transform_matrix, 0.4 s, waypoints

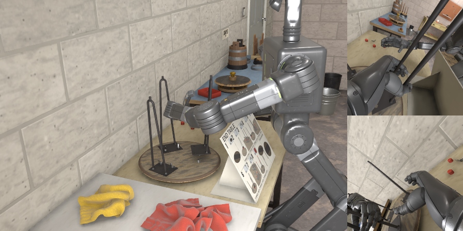R 294 -306 155, 64 77 4, 77 -64 5, 87, tips 15 -4 124, 21 98 125, 4 98 125, -13 98 121, -28 99 105. L 286 -112 185, -82 8 -56, 4 100 8, 26, tips 14 -20 123, 20 -62 123, 5 -60 122, -12 -74 121, -28 -88 109. Base. Camera 381 1360 818, 5 -93 -37, -100 -4 -4
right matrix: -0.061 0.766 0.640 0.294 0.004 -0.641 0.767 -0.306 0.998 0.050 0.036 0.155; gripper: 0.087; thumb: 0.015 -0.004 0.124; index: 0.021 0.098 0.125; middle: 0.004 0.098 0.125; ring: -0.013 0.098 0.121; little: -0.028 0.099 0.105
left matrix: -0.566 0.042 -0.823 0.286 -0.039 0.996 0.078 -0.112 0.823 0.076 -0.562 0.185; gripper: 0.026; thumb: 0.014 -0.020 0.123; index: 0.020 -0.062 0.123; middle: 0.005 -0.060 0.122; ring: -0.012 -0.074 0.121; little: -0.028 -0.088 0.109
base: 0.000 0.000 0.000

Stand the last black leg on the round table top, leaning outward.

right matrix: -0.061 0.766 0.640 0.293 0.004 -0.641 0.767 -0.306 0.998 0.050 0.036 0.155; thumb: 0.015 -0.005 0.124; index: 0.021 0.097 0.125; ring: -0.013 0.099 0.121
left matrix: -0.570 0.222 -0.791 0.277 0.066 0.972 0.225 -0.076 0.819 0.077 -0.569 0.187; gripper: 0.012; thumb: 0.017 -0.053 0.113; index: 0.020 -0.050 0.120; middle: 0.005 -0.058 0.121; ring: -0.012 -0.067 0.119; little: -0.025 -0.082 0.110
